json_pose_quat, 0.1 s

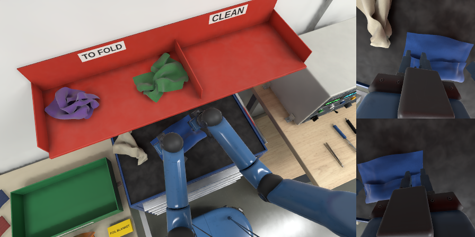R 621 -50 75, 42 11 -90, 28 -96 1, 26. L 574 121 75, 38 11 -92, 28 -96 0, 26. Base. Camera 238 157 991, 42 -14 -90, -37 -93 -2
{"right": {"position": [0.621, -0.050, 0.075], "rotation": [0.028, -0.965, -0.137, -0.220], "gripper": 0.026}, "left": {"position": [0.574, 0.121, 0.075], "rotation": [0.027, -0.970, -0.136, -0.201], "gripper": 0.026}, "base": [0.000, 0.000, 0.000]}

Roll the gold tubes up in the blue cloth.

{"right": {"position": [0.629, -0.049, 0.074], "rotation": [0.032, -0.963, -0.136, -0.228]}, "left": {"position": [0.581, 0.125, 0.075], "rotation": [0.028, -0.969, -0.136, -0.205]}}
